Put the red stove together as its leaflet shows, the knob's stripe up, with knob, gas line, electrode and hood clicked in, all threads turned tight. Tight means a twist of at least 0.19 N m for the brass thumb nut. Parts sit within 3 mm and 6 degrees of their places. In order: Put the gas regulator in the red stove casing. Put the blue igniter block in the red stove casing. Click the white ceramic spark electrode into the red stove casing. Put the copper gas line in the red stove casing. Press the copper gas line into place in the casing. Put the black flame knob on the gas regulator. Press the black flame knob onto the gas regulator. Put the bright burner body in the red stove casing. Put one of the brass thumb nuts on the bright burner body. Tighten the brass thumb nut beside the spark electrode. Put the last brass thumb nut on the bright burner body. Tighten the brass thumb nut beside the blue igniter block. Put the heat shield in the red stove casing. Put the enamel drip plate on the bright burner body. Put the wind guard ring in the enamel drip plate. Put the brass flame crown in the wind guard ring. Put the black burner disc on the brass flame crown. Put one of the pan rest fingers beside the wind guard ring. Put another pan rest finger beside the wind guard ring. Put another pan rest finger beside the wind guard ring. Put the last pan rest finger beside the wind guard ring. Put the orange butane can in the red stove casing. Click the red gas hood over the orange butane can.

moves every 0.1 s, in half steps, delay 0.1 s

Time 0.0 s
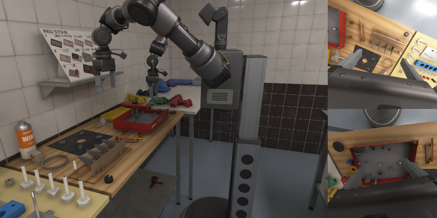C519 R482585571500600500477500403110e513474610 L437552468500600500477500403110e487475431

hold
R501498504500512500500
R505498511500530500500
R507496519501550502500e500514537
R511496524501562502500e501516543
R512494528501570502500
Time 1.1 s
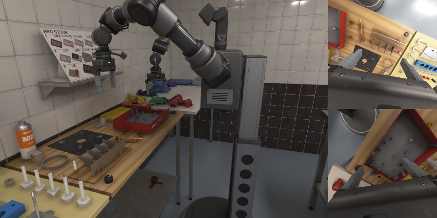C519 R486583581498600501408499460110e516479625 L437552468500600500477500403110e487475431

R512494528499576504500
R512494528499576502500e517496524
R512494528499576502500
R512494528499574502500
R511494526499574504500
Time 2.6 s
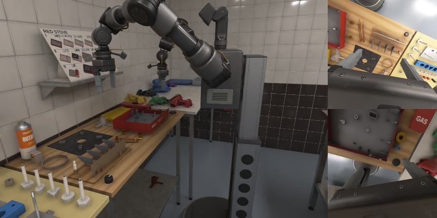C519 R494578602493600504495495600110e530479644 L437552468500600500477500403110e487475431

R512494528495574505500
R510494528495574505500
R512494528495576505500
R511494526495576505500
R511492526495574505500e525496516
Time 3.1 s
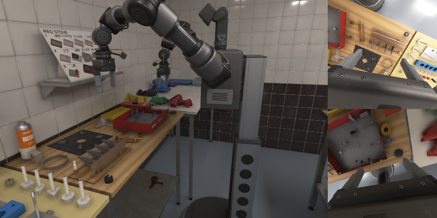C519 R496577608492600505556501583110e535482651 L437552469500600500477500403110e487475431

R512492528495574505500e526494514
R512494528495576505500
R512494528495576505500
R510494528495574505500
R510494528493574506500
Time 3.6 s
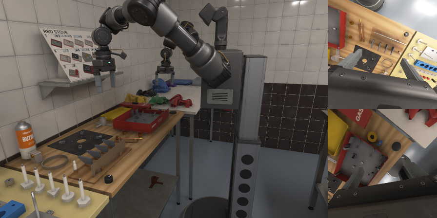C519 R499575615490599506594507533110e541482655 L437552468500600500477500403110e487475431

R512494528493574506500e528500517
R512494528493574506500e529498515
R511494526494574508500
R511494526494574508500
R511494526493574506500
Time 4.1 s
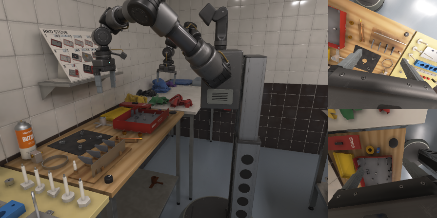C519 R502573622488599507594513470110e548483660 L437552468500600500477500403110e487475431

R512494528493574506500
R510494528491574506500e528502513
R512492528492574508500
R512492528492574508500
R511494526492574508500
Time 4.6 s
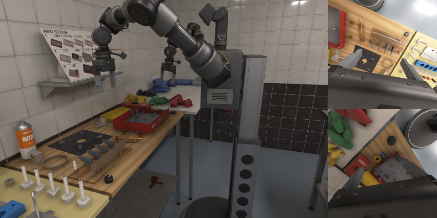C519 R505572629487599508557514419110e556484664 L437552468500600500477500403110e487475431

R510494528491574506500
R509494527491570506500e525504510
R511494524493564506500
R510496520493558506500
R509496518493550506500
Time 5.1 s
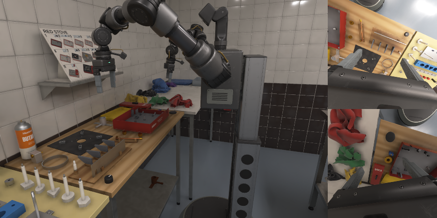C519 R507571635486599509502509400110e562486667 L437552468500600500477500403110e487475431

R506496515495542505500
R506496513497534505500
R502498508499522502500
hold
hold
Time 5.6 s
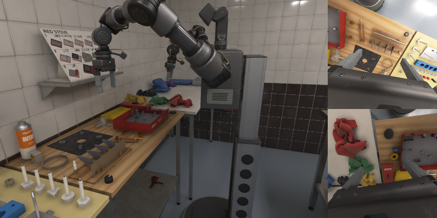C519 R508570638485598510477506403110e564487668 L437552469500600500477500403110e487475431

R500500500500500500500
B500500496
B500500485
B500500469
R503500503 L501498504 B500500454
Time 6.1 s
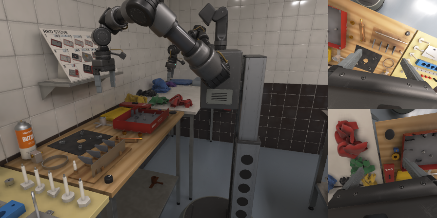C519 R512570640486598511473506404110e570488669 L435552474500600500473500404110e483475435

L502498508 B500500442
R505500505 B500500433
B500500427
L500500500 B500500424
B500500423
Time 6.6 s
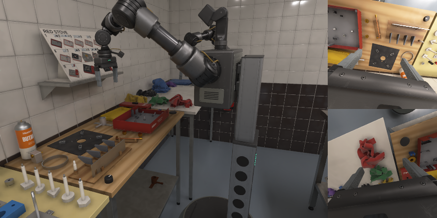C519 R543570655489598513451506413110e606488668 L428552512500600500451500413110e466475462

B500500427
B500500435
B500500445
B500500459
R497498497 L498500494 B500500473
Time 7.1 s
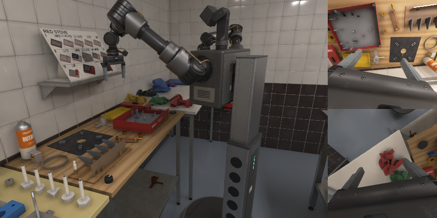C519 R574570661492598515433506426110e637488660 L430552546500600500433500425110e455475489

B500500488
R493500498 L496500493
hold
R498500499 L499500498
hold
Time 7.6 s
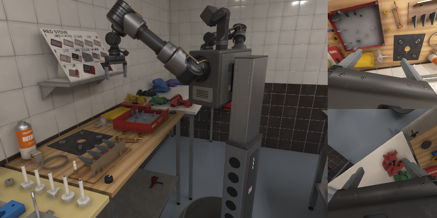C519 R576570660492598516431506427110e640488659 L430552549500600500432500427110e455475491

hold
hold
hold
hold
L483518476501498502460
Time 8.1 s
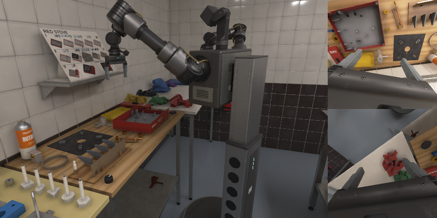C519 R576570660492598516431506427110e640488659 L430552549500600500432500427110e455475491

L468536451502496506460
L457556425504494507460
L453564409505494509460
L451572397505494511463e480548402
L452574393503494512500e480562396
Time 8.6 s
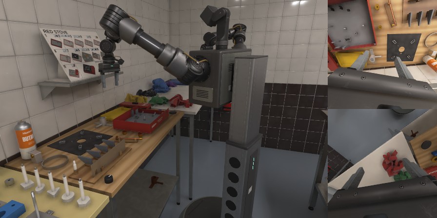C519 R575570660492598516432506427110e640488659 L420565531494600503435498424059e449485473

L455572394503494510500e480576396
L453570395505492509500e487578400
L445568395504492507500e495578406
L440566394504492507500e499584413
L432562396504492505500e502586423
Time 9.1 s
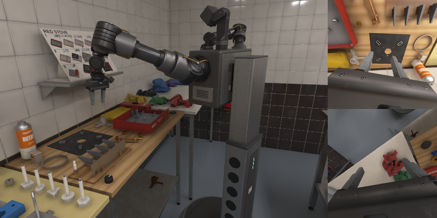C519 R576570660492598516431506427110e640488659 L407583505487599506440496420051e446504449

L428560401505492505500e506580436
L420558404505490503500e504574453
L415554407505490503500e504560468
L408552411505490505500e498548486
L402552415508492506500e492544500
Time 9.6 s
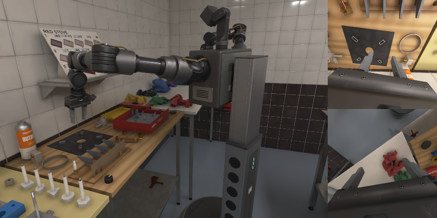C519 R576570660492598516431506427110e640488659 L388597481484598509446499416051e447520439

L400552421508492508500e485542514
L399554426508492512500e480540526
L400554436508492514500e476540535
L405552447509492516500
L416548458507494517500
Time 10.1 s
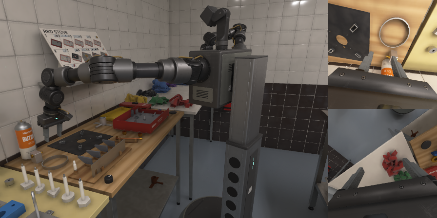C519 R576570660492598516432506427110e640488659 L364611463475596515452502412051e442530446

L427546468507496517500
L444542478506498515500
L459538488505498511500
L477524498
L489510505501500504500
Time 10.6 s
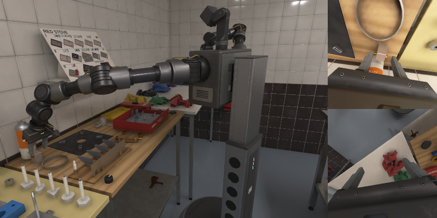C519 R576570660492598516432506427110e640488659 L352620458466592518454501411051e438541456

hold
hold
L500498500
L499508502500502500500
L497522505500506500500
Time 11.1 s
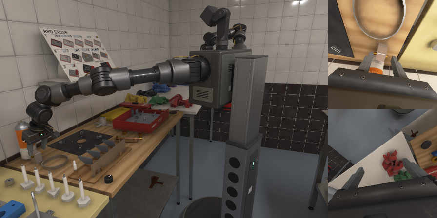C519 R576570660492598516431506427110e640488659 L351621458465592518454500411051e438541456

L496532507500506500500
L495532505
L497522503
L501510502
hold
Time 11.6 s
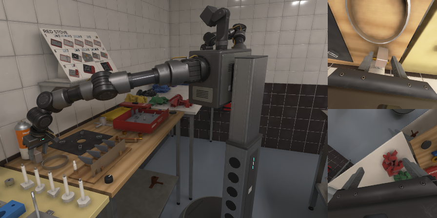C519 R576570660492598516431506427110e640488659 L351627459466592519452500412051e437546460

hold
hold
L500500500500500500460
L500500500500500500460
L500500500500500500460
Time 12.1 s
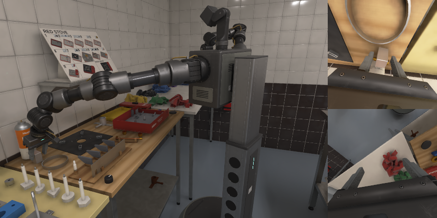C519 R576570660492598516431506427110e640488659 L351627459466592519452500412036e437546459

L500500500500500500490
L501496502500502500490
L505478505498504499490
L515458510497510497500
L542446524492524494500
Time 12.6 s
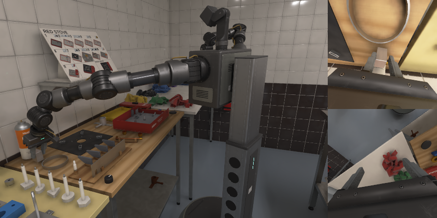C519 R575570660492598516432506427110e640488659 L352623460467593519449500414035e437543458

L569444539489540489500
L592444556486554485500
L602446562487562483500e515460463
L609452566489568482500e515470465
L613460565491568484500e516474469
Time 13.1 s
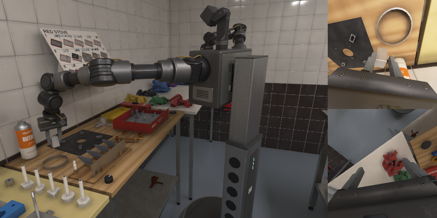C519 R576570660492598516431506427110e640487659 L373610473486597519417499444035e441530446

L617468564492568486500e514476475
L621474563494570485500e512476482
L624482560496570486500
L626492559498570486500
L628498559501570487500
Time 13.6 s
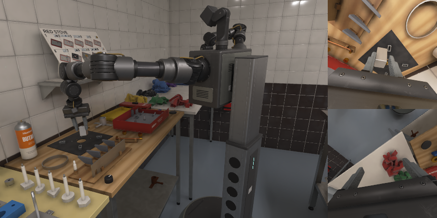C519 R576570660492598516431506427110e640488659 L402605487506599516400507499035e445526440

L625504557503570489500
L627508557506570490500
L629510556508570490500
L629512556509568489500e493494512
L629512556511568489500
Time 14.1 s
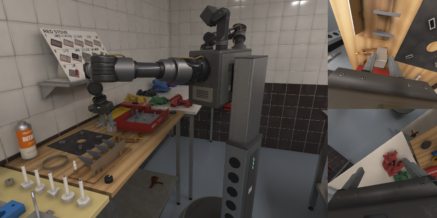C519 R576570660492598516431506427110e640488659 L432607501522597511417512555035e445526441

L627512557514570490500
L624514553516568489500
L617514551518564491500
L610514547518558491500
L596514542516552491500
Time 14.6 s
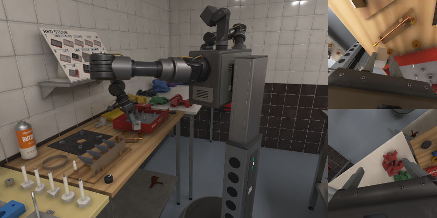C519 R576570660492598516431506427110e640488659 L461610513533594508459507591035e440526450

L582514536514544492500
L559522527511532493500
L538526519509520495500
L519520509
hold
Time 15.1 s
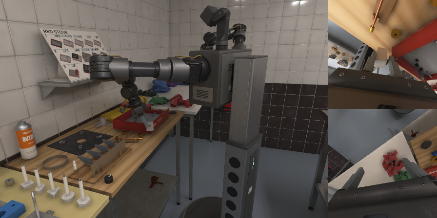C519 R576570660492598516432506427110e640488659 L474616519538592507483500599035e437529458

hold
hold
hold
L500500500500502500500
L502502499500504500500
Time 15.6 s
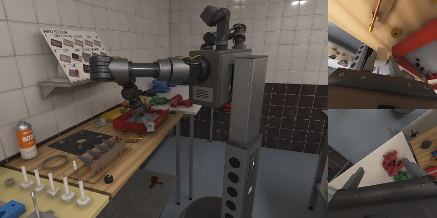C519 R576570660492598516431506427110e640488659 L474616519538592507483500599035e437529458

L502504501501506498500
L502502501501506498500
L501504502502506499500
L500506500
L502510499
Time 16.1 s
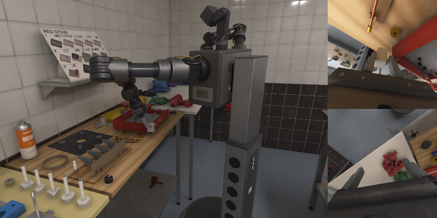C519 R576570660492598516431506427110e640488659 L475617520539592506488499599035e437530459

L502510499
L500512500
L500510500
L500510500
L500510500
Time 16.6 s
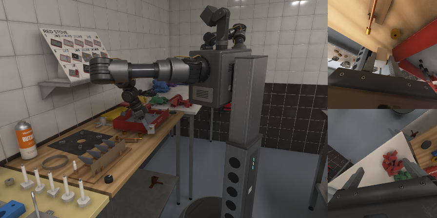C519 R576570660492598516431506427110e640488659 L475620520539592506488499599035e436531460

L500512500
L500512500
L500510500
L500510500
L502510499
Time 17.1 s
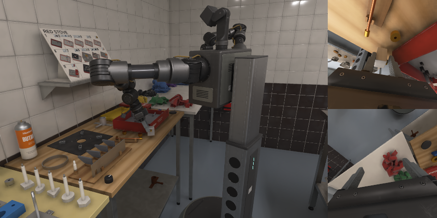C519 R576570660492598516431506427110e640488659 L475623520539592506488499599035e436533461

L502510499
L500510500
L500510500e499502504
L500512500e497498505
L500510500
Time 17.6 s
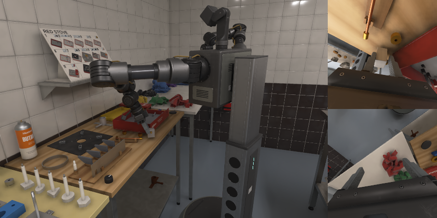C519 R576570660492598516432506427110e640487659 L475626520539592506488499599035e436534462

L500510500
L500508500
L500510500
L500500500
hold
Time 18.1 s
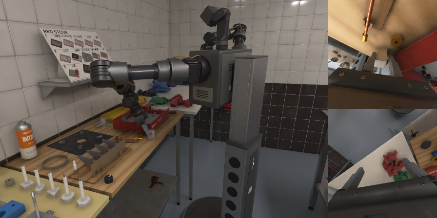C519 R576570660492598516431506427110e640488659 L475627520539592506488499599035e436534462

hold
hold
hold
hold
L500500500500500500512
hold
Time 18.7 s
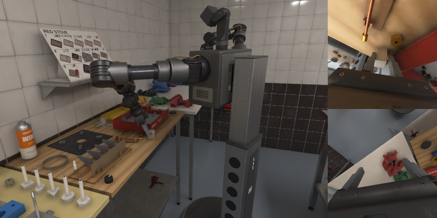C519 R576570660492598516431506427110e640488659 L475627520539592506488499599035e436534462

hold
hold
L500496500
L496478499
L491456498498502501500
